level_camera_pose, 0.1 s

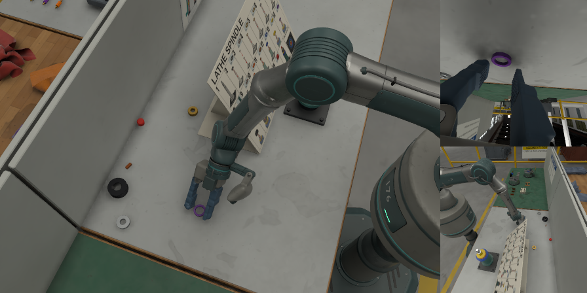R -35 1083 345, -25 75 -61, 85 -13 -50, 45. Base. Camera 1116, 0 89 46, 100 -1 0
R491771336475575439585487450045 B500500500

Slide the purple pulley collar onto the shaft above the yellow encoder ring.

R491771337475575439585487449045
